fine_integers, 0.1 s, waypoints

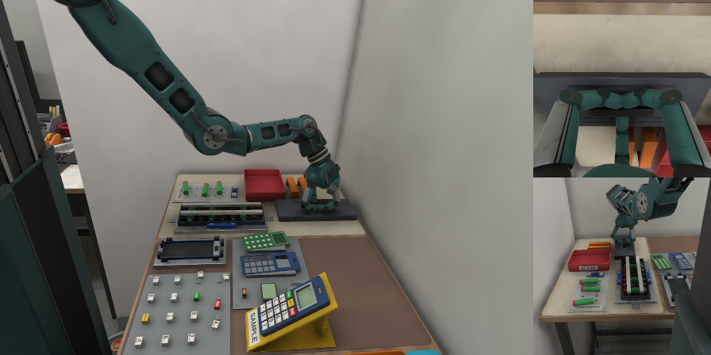R 569 137 5, 0 0 -100, -84 54 0, 9, tips 0 -7 135, 6 3 136, -21 12 136. Base. Camera 280 -575 496, 17 87 -46, 99 -16 5
56880,13743,520,15021,-27580,-13,876,0,-667,13522,574,331,13604,-2142,1237,13614,0,0,0

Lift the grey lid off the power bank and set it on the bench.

56931,13726,533,14981,-27596,19,255,0,-1655,13628,1174,631,13409,-1642,936,13315,5,0,-1
